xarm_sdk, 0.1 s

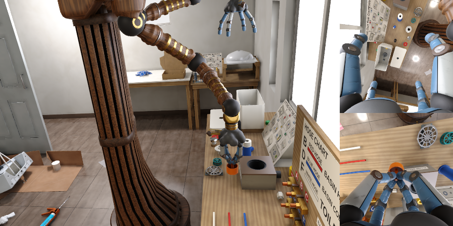R 504 -443 194, 1 0 -100, 91 42 0, 7, tips 0 -14 178, 13 0 179, 0 13 179, -13 0 179. L 674 57 754, 2 -2 -100, -65 -76 0, 195, tips 0 110 179, 110 0 179, 0 -110 179, -110 0 179. Base. Camera 200 -1575 952, 2 92 -38, 99 -6 -10
right.set_servo_cartesian([503.8, -443.4, 194.2, 179.8, 0.4, 115.1])
right.set_gripper_position(30)
right.move_thumb(0.0, -13.8, 178.4)
right.move_index(13.1, -0.2, 178.7)
right.move_middle(-0.1, 12.6, 178.6)
right.move_ring(-13.1, -0.4, 178.9)
left.set_servo_cartesian([674.5, 56.9, 754.4, 179.9, -1.8, -40.5])
left.set_gripper_position(850)
left.move_thumb(0.0, 109.8, 178.8)
left.move_index(109.9, 0.0, 178.8)
left.move_middle(0.0, -109.9, 178.8)
left.move_ring(-109.9, -0.1, 178.8)
base.move(0.0, 0.0, 0.0)

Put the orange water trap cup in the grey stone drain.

right.set_servo_cartesian([545.4, -425.8, 218.5, 179.9, 0.2, 115.2])
right.set_gripper_position(0)
right.move_thumb(0.0, -7.4, 174.9)
right.move_index(1.0, -0.1, 171.6)
right.move_middle(0.0, 0.6, 172.4)
right.move_ring(-0.8, -0.2, 171.7)
left.set_servo_cartesian([674.4, 56.9, 754.8, 179.9, -1.7, -40.5])
base.move(0.2, 0.0, 0.0)
